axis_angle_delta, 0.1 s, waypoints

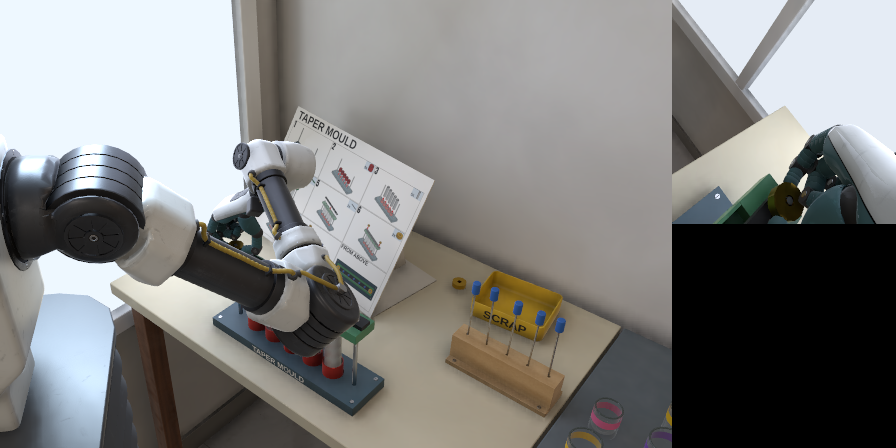R 415 -329 949, 0 0 -100, 48 88 0, 14, tips 17 26 107, 17 65 109, 7 43 74, -9 40 66, -21 39 59. Base. Camera -649 -319 1729, 81 -15 -56, -17 -98 1

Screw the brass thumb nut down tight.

position: 0.0 0.0 0.0; rotation: -0.06 0.16 0.98 1.0; gripper: 0.0; thumb: -0.1 0.2 -0.1; index: 0.0 0.0 -0.2; middle: 0.0 0.0 0.0; ring: 0.0 0.0 -0.1; little: -0.1 0.0 -0.1
base: 0.0 0.0 0.1
